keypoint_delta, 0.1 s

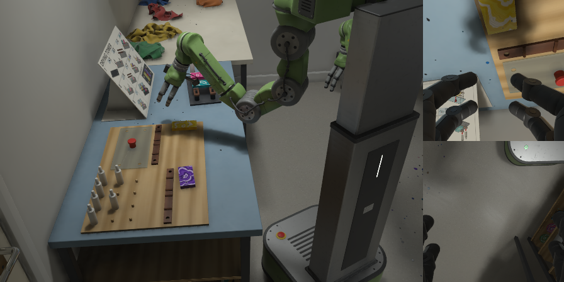R 557 864 1614, 0 100 0, -88 0 -47, 126, tips 18 -74 147, 18 74 147, -18 74 147, -18 -74 147. L -212 749 1337, -45 89 10, -21 0 -98, 36, tips 18 26 147, 18 -26 146, -18 -26 147, -18 27 147. Base. Camera 887, -3 58 81, 100 5 0

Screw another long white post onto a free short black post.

R500500500500500500500500500 L481504445503497472482498484t500500500i500499500m500500500r500500500 B500500500
